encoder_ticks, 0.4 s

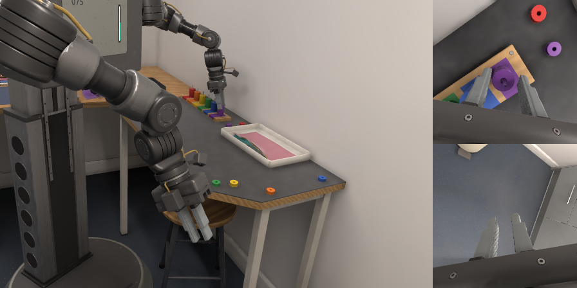R joints 93 24 -123 101 -45 -33 65, 608 -177 91, 52 5 -85, 84 10 53, 21. L joints 102 126 -119 104 -57 -10 80, 152 687 63, 25 7 -97, 25 -97 -1, 40. Torso joints 742. Base. Camera 918 -718 563, -44 81 -40, 85 52 10
3102,2324,650,3198,1531,1674,2782,21,3207,3486,692,3237,1395,1938,2958,40,742,0,0,2048

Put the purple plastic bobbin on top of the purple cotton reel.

3102,2324,650,3199,1530,1674,2783,21,3166,3493,787,3273,1335,1960,2993,40,742,0,0,2048
